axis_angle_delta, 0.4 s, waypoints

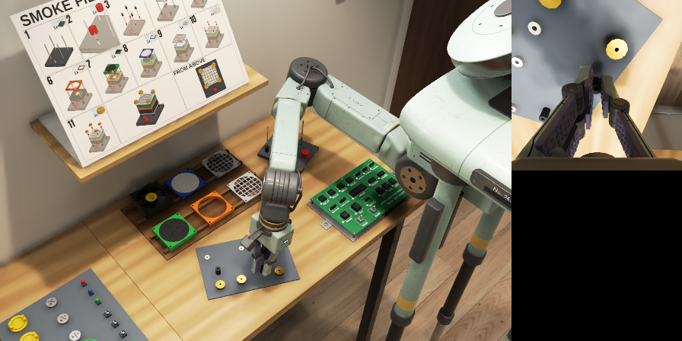R 347 371 43, 0 15 -99, -100 -8 -1, 7. Base. Camera -254 884 1164, 54 -44 -71, -62 -78 1

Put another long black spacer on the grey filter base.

position: 1.6 -5.0 4.9; rotation: -1.00 0.04 -0.01 5.3; gripper: 0.5
base: 0.0 0.0 0.0
